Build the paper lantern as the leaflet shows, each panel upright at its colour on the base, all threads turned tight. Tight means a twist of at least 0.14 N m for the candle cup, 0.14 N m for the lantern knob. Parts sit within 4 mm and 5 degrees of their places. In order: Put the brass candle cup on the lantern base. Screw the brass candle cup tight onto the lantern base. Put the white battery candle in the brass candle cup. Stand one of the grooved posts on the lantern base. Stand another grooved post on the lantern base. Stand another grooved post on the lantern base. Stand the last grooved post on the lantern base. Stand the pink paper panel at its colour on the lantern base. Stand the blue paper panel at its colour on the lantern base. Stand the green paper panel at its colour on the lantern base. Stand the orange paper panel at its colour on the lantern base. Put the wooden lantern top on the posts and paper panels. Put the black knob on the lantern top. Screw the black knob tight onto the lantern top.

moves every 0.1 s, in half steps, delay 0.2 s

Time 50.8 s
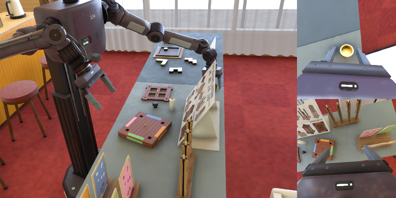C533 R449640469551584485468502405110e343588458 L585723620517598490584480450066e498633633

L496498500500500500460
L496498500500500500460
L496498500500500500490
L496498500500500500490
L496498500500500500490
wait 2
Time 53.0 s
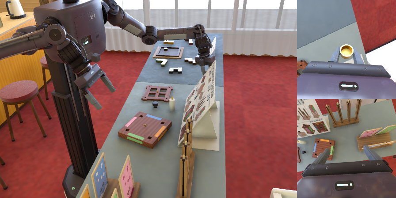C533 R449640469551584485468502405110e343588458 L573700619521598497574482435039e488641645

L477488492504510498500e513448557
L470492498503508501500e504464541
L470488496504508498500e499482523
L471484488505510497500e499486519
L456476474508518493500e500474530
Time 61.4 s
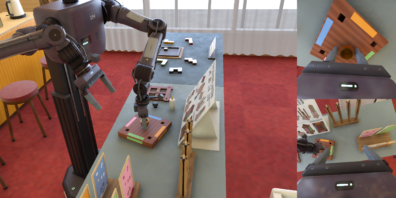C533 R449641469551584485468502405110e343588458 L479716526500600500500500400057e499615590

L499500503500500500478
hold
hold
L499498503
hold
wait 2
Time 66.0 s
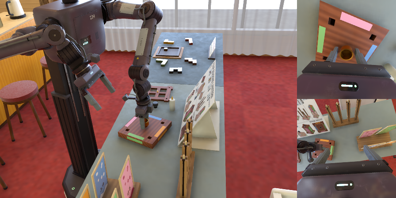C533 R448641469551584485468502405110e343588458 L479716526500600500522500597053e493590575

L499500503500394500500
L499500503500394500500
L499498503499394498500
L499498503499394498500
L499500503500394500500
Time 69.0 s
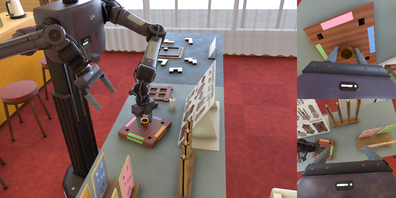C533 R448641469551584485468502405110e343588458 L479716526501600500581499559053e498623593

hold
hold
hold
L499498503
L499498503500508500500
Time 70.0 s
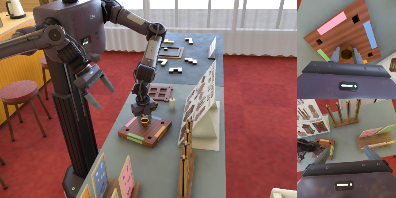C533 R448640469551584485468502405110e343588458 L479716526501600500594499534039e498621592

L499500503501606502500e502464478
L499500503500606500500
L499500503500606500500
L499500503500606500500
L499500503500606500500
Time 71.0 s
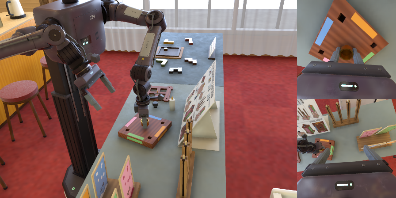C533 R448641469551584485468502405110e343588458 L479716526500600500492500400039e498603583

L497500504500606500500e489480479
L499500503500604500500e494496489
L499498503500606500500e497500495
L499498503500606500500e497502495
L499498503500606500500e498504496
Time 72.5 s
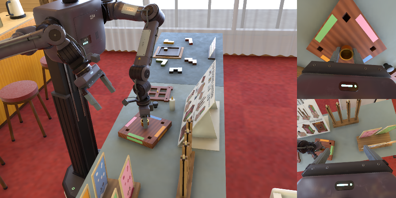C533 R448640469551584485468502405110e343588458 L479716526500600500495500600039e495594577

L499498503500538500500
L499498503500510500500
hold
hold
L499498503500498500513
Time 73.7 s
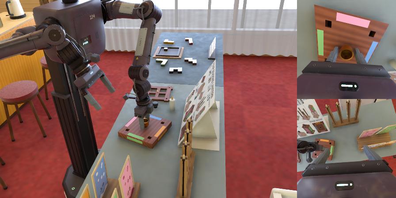C533 R448641469551584485468502405110e343588458 L479716526500600500541500591052e491589573

L499498503500452500500
L499498503500420500500
L499500503500400500500
L499500503500396500500
L499498503499394498500
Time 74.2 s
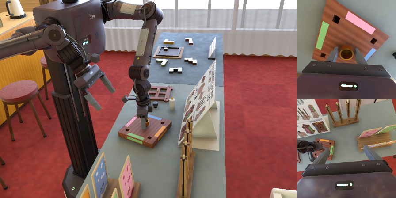C533 R448641469551584485468502405110e343588458 L479716526500600500505500600052e494592576

L499498503499394498500
L497500504500396500500
L499500503500394500500
L499498503500394500500
L499498503500394500500
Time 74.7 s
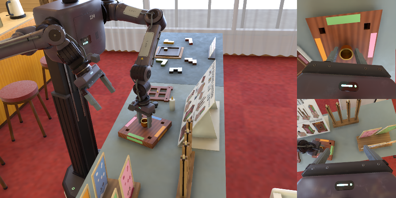C533 R448641469551584485468502405110e343588458 L479716526500600500419500558052e498602582

L499500503499394498500
L499500503499396498500
L499498503500396500500
L498498501500394500500
L498500501500394500500
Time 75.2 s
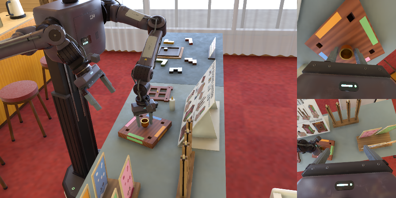C533 R448641469551584485468502405110e343588458 L479716526500600500407500463052e499612588

L499500503500394500500e495526507
L500498504499394498500
L499498503499394498500
L499498503500394500500e496514500
L499500503500394500500e497504495
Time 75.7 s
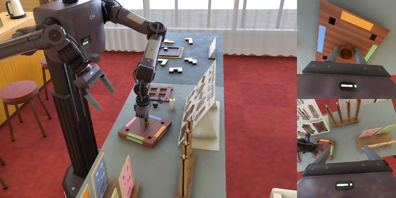C533 R448641469551584485468502405110e343588458 L479716526500600500481500402052e498620592

L498498501500396500500e498496492
L498498501500394500500
L499498503500394500500e498502496
L498500505500394500500e500496496
L499498503499394498500e498498496
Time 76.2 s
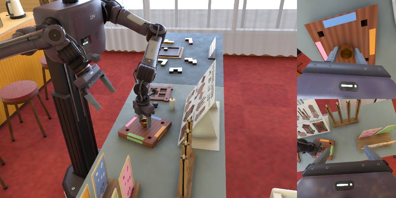C533 R448641469551584485468502405110e343588458 L479716526500600500573500432052e498622593

L498498501500394500500e497500495
L498500501500394500500e498502496
L499498503500394500500e499500498
L499498503500418500500e499498498
L501498502500460500500
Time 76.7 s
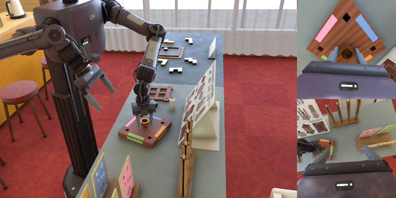C533 R448641469551584485468502405110e343588458 L479716526500600500597500525052e498622592

L499500503
hold
L499498503500502500483
L499498503
hold
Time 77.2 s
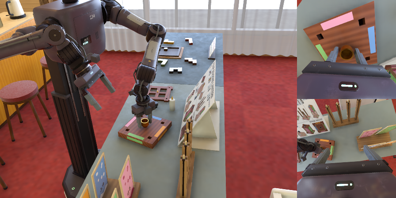C533 R448641469551584485468502405110e343588458 L479716526500600501581500559052e498622592

hold
hold
hold
hold
L499498503497500499495
L499500503497508499500
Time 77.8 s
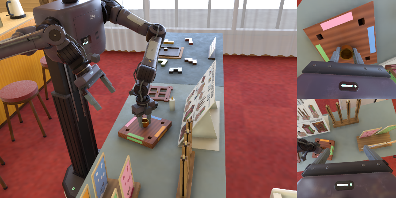C533 R448641469551584485468502405110e343588458 L479716526500600501581500558039e498622592

L499500503500522500500
L499502503500548500500
L499502503500580500500
L499502503500600500500e504470482
L497502504500606500500
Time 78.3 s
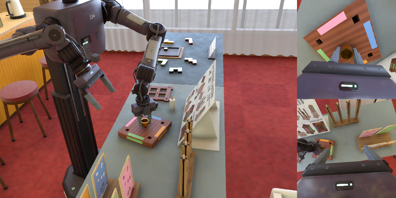C533 R448640469551584485468502405110e343588458 L479716526500600500594500535039e498621592

L497502504500608500500
L497502504500608500500e499470482
L497502504500606500500
L497500504500606500500
L497500504500606500500e495464473
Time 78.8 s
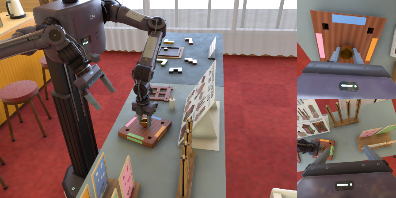C533 R449640469551584485468502405110e343588458 L479716526500600500580500440039e499612588

L497500504500608500500
L497500504500606500500
L497500504502606499500
L497500504502606499500
L497500504500606500500
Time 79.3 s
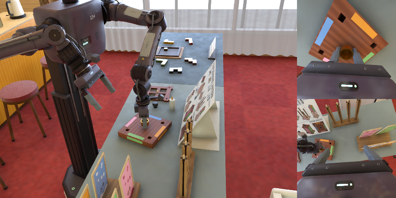C533 R448641469551584485468502405110e343588458 L479716526500600500493500400039e498603583

L497500504500606500500e489478479
L497500504502606499500e491492487
L497500504502606499500e497506499
L497500504500606500500e500508500
L497500504502606499500e495502496
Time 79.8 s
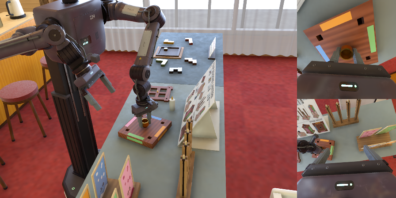C533 R448641469551584485468502405110e343588458 L479716526500600500412500453039e496596579

L497500504502606499500e494502494
L497500504500606500500e498504496
L497500504500606500500e498504496
L497500504502606499500e495502496
L497500504502606499500e494502494
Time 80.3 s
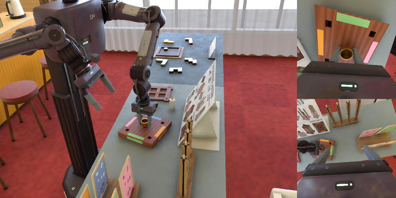C533 R448641469551584485468502405110e343588458 L479716526500600500413500549039e496596579

L497500504500606500500
L497500504500606500500
L499500503500606500500
L499500503500606500500
L499500503500582500500
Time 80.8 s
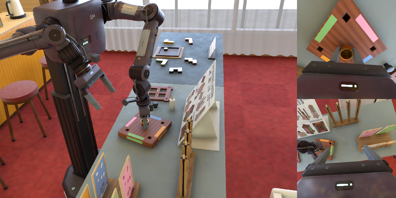C533 R448641469551584485468502405110e343588458 L479716526500600500495500600039e494593576

L499498503502540499500
hold
hold
hold
L499498503500498500514
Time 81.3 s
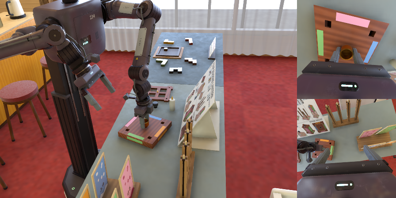C533 R448641469551584485468502405110e343588458 L479716526500600500541500591039e491588572

hold
hold
hold
hold
hold
L499500503500492500500
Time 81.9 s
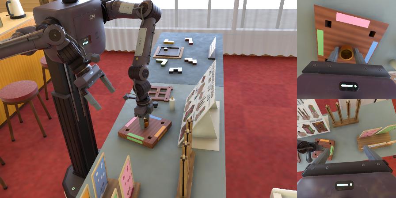C533 R448641469551584485468502405110e343588458 L479716526500600500541500591053e491588572

L499500503500478500500
L499498503500452500500
L500498504500424500500
L499498503500406500500
L499500503500400500500
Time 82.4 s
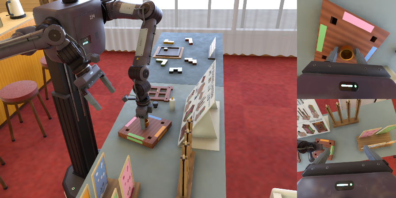C533 R448641469551584485468502405110e343588458 L479716526500600500515500599053e492590574

L499500503499400498500
L499498503499400498500
L499498503500400500500
L499498503500400500500
L499500503500400500500
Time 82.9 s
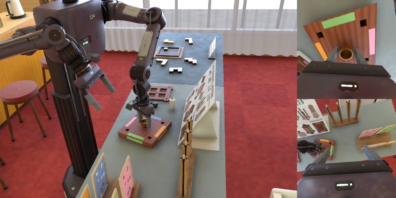C533 R448641469551584485468502405110e343588458 L479716526500600500429500570053e497599580

L499500503500400500500
L499498503499400498500
L499498503499400498500
L499500503500400500500
L499500503500400500500
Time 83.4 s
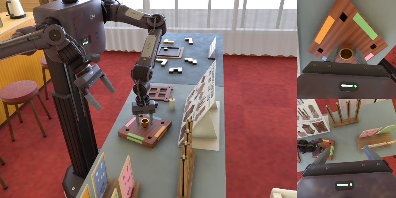C533 R448641469551584485468502405110e343588458 L479716526500600500401500483053e499608586

L499498503500400500500
L499498503499400498500
L498500501499400498500
L499500503500400500500
L499498503500398500500e494522506
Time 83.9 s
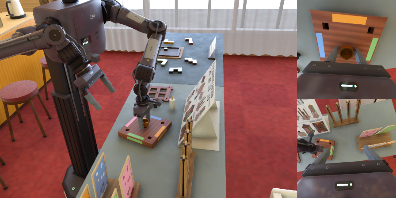C533 R448641469551584485468502405110e343588458 L479716526500600500456500410053e499617590

L499498503500398500500e496512502
L499498503500400500500e498506501
L499500503500400500500e500496496
L498500501499400498500
L498498501499400498500e497500495
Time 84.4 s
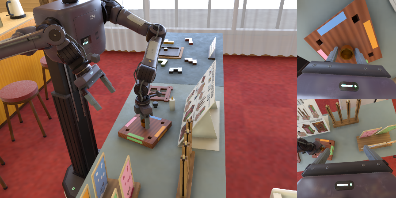C533 R448641469551584485468502405110e343588458 L479716526500600500549500413053e498622593

L497498504500422500500
L499498503500464500500e500494496
hold
L499498503500500500500
L499498503500500500482
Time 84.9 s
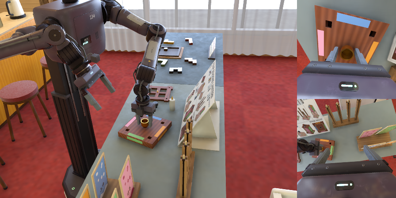C533 R448641469551584485468502405110e343588458 L479716526500600500591500459053e498622592

hold
hold
hold
hold
hold
L497500504500508500495
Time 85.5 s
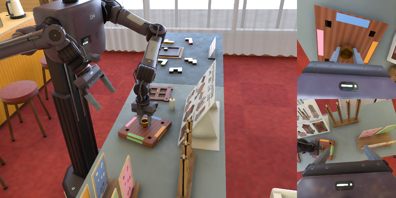C533 R449641469551584485468502405110e343588458 L479716526500600500591500459039e498621592

L497500504500524500500
L497500504500550500500
L497500504501580502500
L497500504501598502500
L497500504500604500500
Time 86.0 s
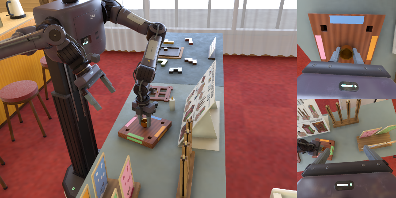C533 R449641469551584485468502405110e343588458 L479716526501600500577500436039e498620592

L497500504501606502500e502464478
L497500504501606502500
L497500504500606500500
R496498502 L497500504500606500500
L497500504500606500500
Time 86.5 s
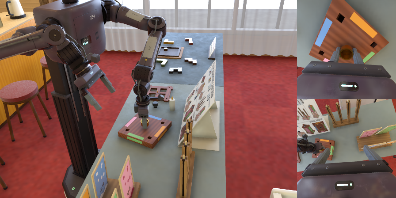C533 R448641469551584485468502405110e343588458 L479716526500600500489500401039e499612588

L497500504500604500500
L497500504500604500500e490464473
L497500504500604500500
L497500504502606499500
L497500504502606499500
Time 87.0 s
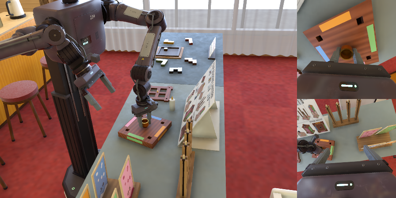C533 R448641469551584485468502405110e343588458 L479717526500600500411500455039e498603583

L497500504500604500500e490484482
L497500504500604500500e496500493
L497500504502606499500e494502494
L497500504502606499500e493500492
L497500504500606500500e498504496
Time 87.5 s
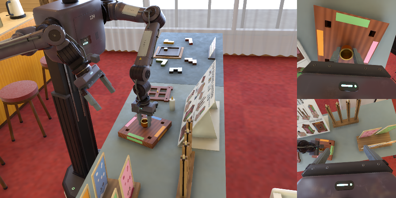C533 R448641469551584485468502405110e343588458 L479717526500600500414500550039e496596579

L497500504500606500500e500508500
L497500504500582500500
L499498503501540502500
L499498503500512500500
L499498503
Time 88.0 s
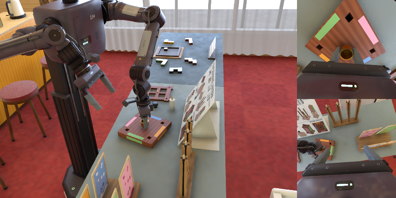C533 R448641469551584485468502405110e343588458 L479717526500600500481500598040e496596578

hold
L499498503500502500526
hold
hold
hold
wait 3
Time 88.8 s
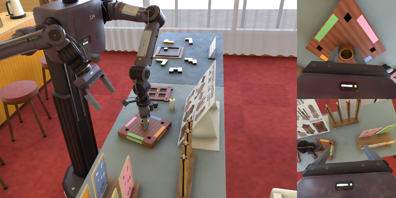C533 R448641469551584485468502405110e343588458 L479717526500600500483500598055e496596578

hold
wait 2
R497494504 L499494503
R497484504e500480500 L499484503e500490500
R497468504e500468500 L499468503e499476498
R497454504e500452500 L499456503e499462498
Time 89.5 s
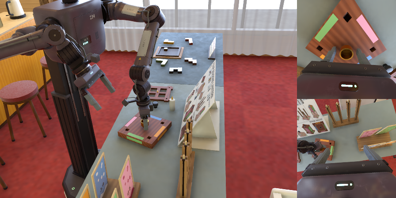C533 R448640469551584485468502405110e343587458 L479716526500600500483500599066e496595578

R496446502e499440503 L497446504e500452500
R496444502e499440503 L499444503e499450498
R497450504e500450500 L499452503e498456496
R497454504e502454499 L499456503e498460496
R496458502e502456499 L499456503e498460496
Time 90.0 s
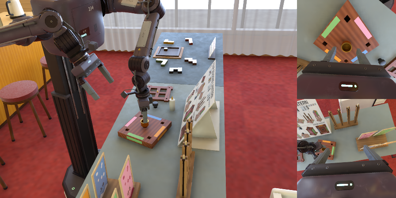C533 R448628469551584485468502405110e343575458 L479704526500600500483500599066e496584579

R498458501e500458500 L499456503e498460496
R497464504e502466499 L499464503e497466495
R497476504e503482496 L499478503e497478495
R497492504
hold
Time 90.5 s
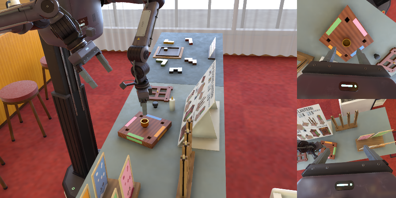C533 R448617469551584485468502405110e343563458 L479693526500600500483500599066e496572579

hold
hold
hold
B499498503
B495489513
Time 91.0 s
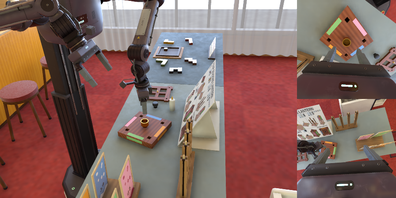C533 R449616469551585485468502405110e343563458 L479692526500600500483500599066e496571578

B490477527
B486465541
B483457549
B482454552
B482455550
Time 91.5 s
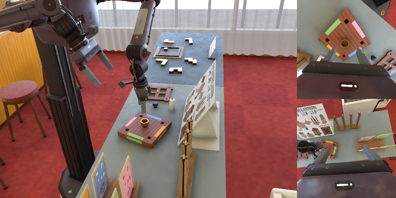C533 R450616469552585488476502403110e345564449 L476692528500600500476500597066e488571580

B485462544
B489472534
B494485519
hold
hold
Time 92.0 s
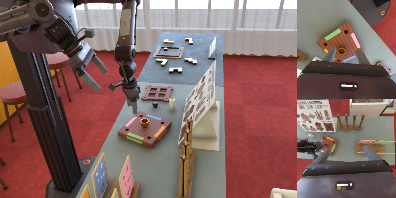C533 R449616463554584498493503400110e351563427 L465692526500600501459500591066e469571582

hold
R499496502
hold
hold
hold
